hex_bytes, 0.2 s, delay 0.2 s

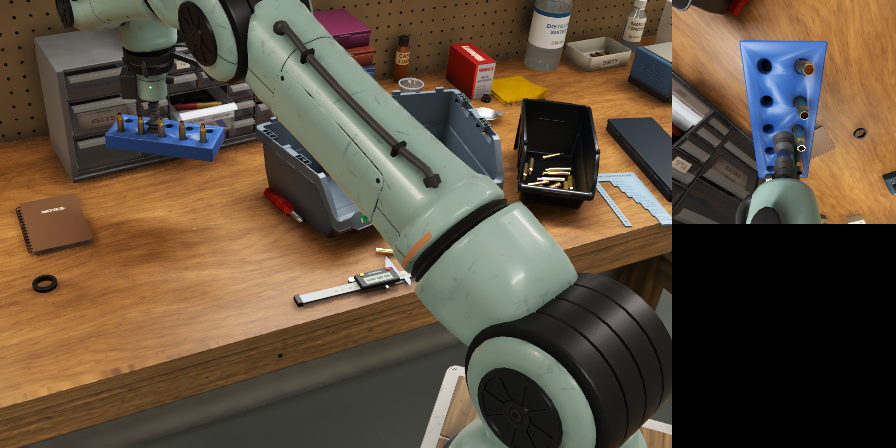R -228 583 1042, -1 100 0, 9 0 -100, 0. Camera 1588, 3 58 82, 100 -5 0

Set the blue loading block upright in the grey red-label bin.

97F7FF7B08007FB634FFF
